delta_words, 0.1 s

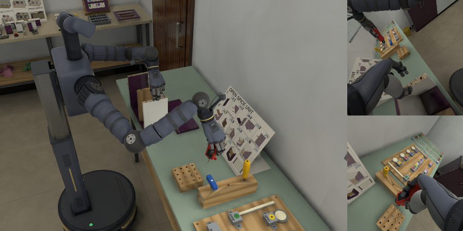R 185 938 973, 0 97 23, 58 19 -79, 17, tips -3 31 121, 20 46 119, 6 81 128, -9 87 122, -30 74 110. L -98 959 1358, -5 100 2, -36 -3 93, 36, tips 15 -21 124, 23 -72 125, 6 -72 125, -10 -40 66, -22 -39 60. Base. Camera 2086, 0 63 78, 100 -1 0

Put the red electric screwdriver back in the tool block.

R right 20 down 5 near 13 tipnear 6 cw 7 close 15t506526491i500501500m499472491r500498500l505499500 L right 0 close 1t500500500i500501500m500500500r500499499l500500500 B500500500
